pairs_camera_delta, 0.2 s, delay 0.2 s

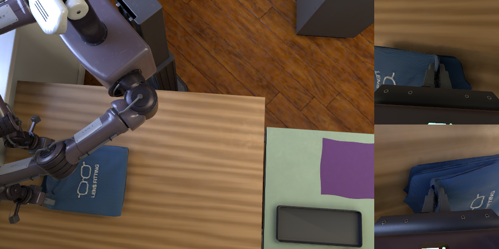R -548 104 1177, 30 30 91, 95 2 -32, 7. L -561 319 1151, 30 42 86, -94 -2 34, 8. Base. Camera 2074, 1 -14 -99

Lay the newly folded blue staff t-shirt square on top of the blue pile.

R: position x=-4 y=+1 z=+3 rotation rx=+0.0 ry=+0.8 rz=+0.2 grip=-7 | L: position x=-5 y=+2 z=+4 rotation rx=-0.1 ry=+0.2 rz=+0.4 grip=-8 | base forward=+0 left=+0 turn_left=+0.0
